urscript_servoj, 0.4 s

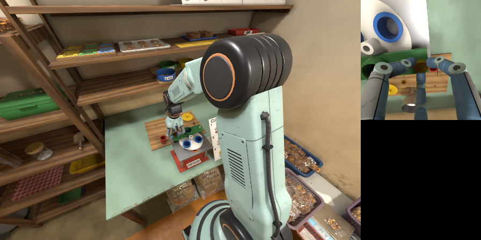R joints -3 20 110 1 46 -50, 460 24 1033, 1 1 -100, 61 79 2, 20, tips 0 -18 147, 16 10 146, -15 9 146. Torso joints 320. Base. Head -24 44. Camera 43 176 1576, 65 -30 -70, -41 -91 0
servoj([-0.0474, 0.3480, 1.9130, 0.0108, 0.7963, -0.8707])
rq_move(219)
set_thumb([0.000, -0.018, 0.147])
set_index([0.016, 0.010, 0.146])
set_middle([-0.015, 0.009, 0.146])
set_torso([0.320])
set_base([0.000, 0.000, 0.0000])
set_head([-0.4248, 0.7690])

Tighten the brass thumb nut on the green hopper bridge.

servoj([-0.0485, 0.3506, 1.9094, 0.0137, 0.8002, 0.0182])
rq_move(246)
set_thumb([0.000, -0.003, 0.140])
set_index([0.000, -0.001, 0.137])
set_middle([-0.001, 0.001, 0.138])
set_base([0.000, 0.000, 0.0001])
set_head([-0.4225, 0.7695])
